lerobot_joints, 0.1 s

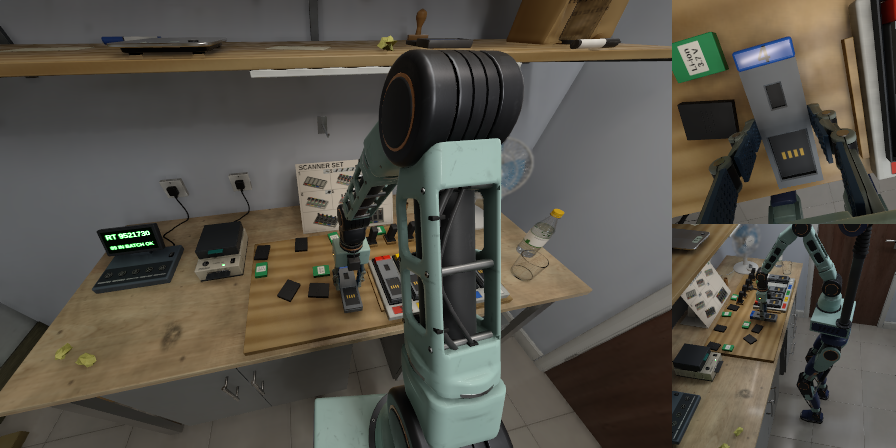R joints -7 26 3 124 -2 30 5, 418 68 76, 0 1 -100, 12 -99 -1, 57. Torso joints 420. Base. Camera 4 131 703, 74 -4 -67, -5 -100 0
{"j1.pos": -6.6, "j2.pos": 26.2, "j3.pos": 3.5, "j4.pos": 123.9, "j5.pos": -2.4, "j6.pos": 30.0, "j7.pos": 5.2, "grip.pos": 41, "t1.pos": 419.8, "forward.pos": 0.0, "left.pos": 0.0, "turn_left.pos": 0.0}

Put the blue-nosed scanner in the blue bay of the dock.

{"j1.pos": -1.7, "j2.pos": 23.1, "j3.pos": 3.7, "j4.pos": 123.3, "j5.pos": -1.9, "j6.pos": 33.8, "j7.pos": 0.0, "grip.pos": 33, "t1.pos": 419.9, "forward.pos": 0.1, "left.pos": 0.0, "turn_left.pos": 0.0}
